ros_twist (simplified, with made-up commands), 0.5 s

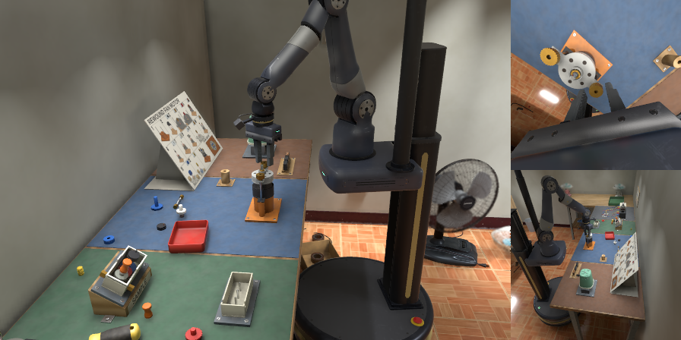R 380 165 157, 0 0 -100, 73 -69 0, 37. Base. Camera 409 1403 668, 0 -92 -40, -100 2 -5

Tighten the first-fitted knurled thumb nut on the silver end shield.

twist: {linear: {x: 0.000, y: 0.000, z: -0.014}, angular: {x: 0.00, y: 0.00, z: 0.02}}
gripper: {position: 0.000}
cmd_vel: {linear: {x: 0.000, y: 0.000}, angular: {z: 0.000}}
